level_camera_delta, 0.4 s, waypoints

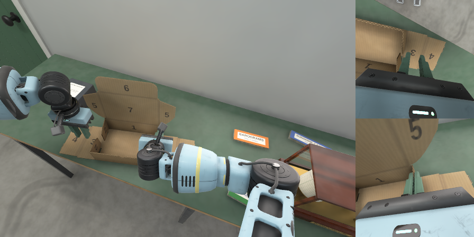R -33 581 352, 7 57 82, 100 1 -9, 2. L -308 545 316, -1 100 -8, -99 0 12, 23. Base. Camera 1500, 5 80 59, 100 -6 0

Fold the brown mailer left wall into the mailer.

R500503499501500500498 L403522555507501499477
